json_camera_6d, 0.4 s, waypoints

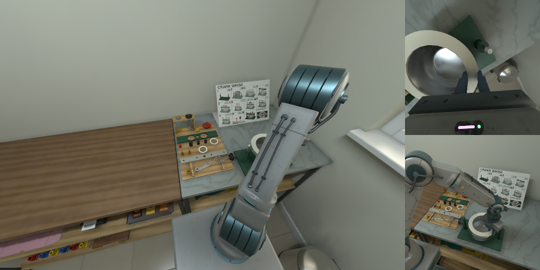R 439 78 721, 0 69 72, 96 21 -20, 21. Base. Head -14 46. Camera 696, 0 -70 -72
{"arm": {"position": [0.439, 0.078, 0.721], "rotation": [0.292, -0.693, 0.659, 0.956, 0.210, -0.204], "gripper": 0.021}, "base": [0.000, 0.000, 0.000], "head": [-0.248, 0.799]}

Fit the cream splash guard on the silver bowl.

{"arm": {"position": [0.435, 0.083, 0.723], "rotation": [0.293, -0.692, 0.659, 0.956, 0.211, -0.203], "gripper": 0.015}, "base": [0.000, 0.000, 0.000], "head": [-0.248, 0.798]}
